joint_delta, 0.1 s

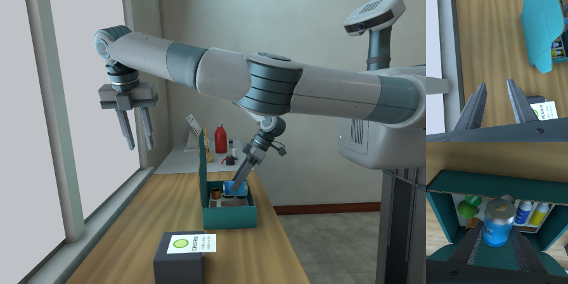R joints 104 16 -118 135 -127 81 -51, 523 -46 916, 55 0 -83, 4 100 3, 52. L joints 98 22 -73 47 -78 99 -61, 785 174 1125, 0 -38 -93, -100 0 0, 40. Torso joints 686. Base. Camera 571 853 1248, 3 -98 -18, -100 -2 -5

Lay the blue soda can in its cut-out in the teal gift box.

R550611552507609440483495 L500499500499500500500500 B500500500
